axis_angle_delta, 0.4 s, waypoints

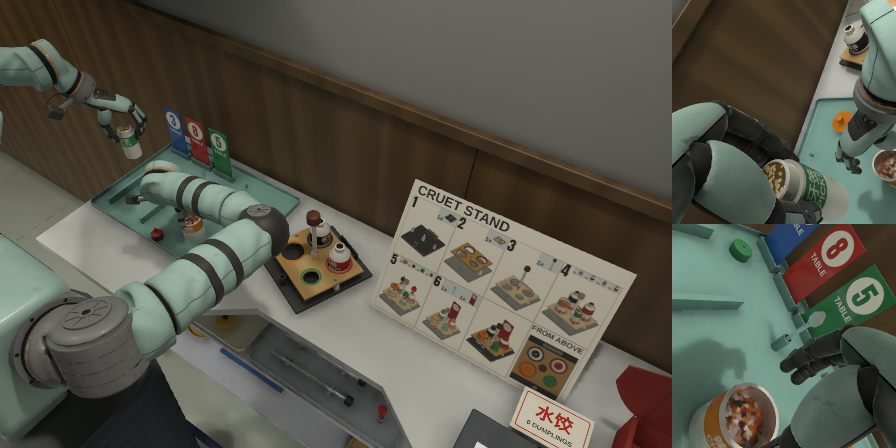R 473 95 889, 0 0 -100, 87 50 0, 72, tips 12 -3 105, 18 82 105, 3 82 106. L 439 177 1092, 0 0 -100, -82 57 -1, 28, tips 13 -18 104, 18 -58 105, 3 -59 105. Base. Camera -39 -664 1765, 56 38 -74, 56 -83 0

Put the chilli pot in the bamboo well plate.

right position: -0.2 0.2 -3.3; gripper: 7.2; thumb: 0.0 0.0 0.0; index: 0.0 0.0 0.0; middle: 0.0 0.0 0.0
left position: 0.0 0.0 0.0; gripper: 1.3; thumb: 0.1 -1.2 -0.2; index: 0.0 0.7 -0.2; middle: 0.0 0.4 -0.1
base: 0.0 0.0 0.0
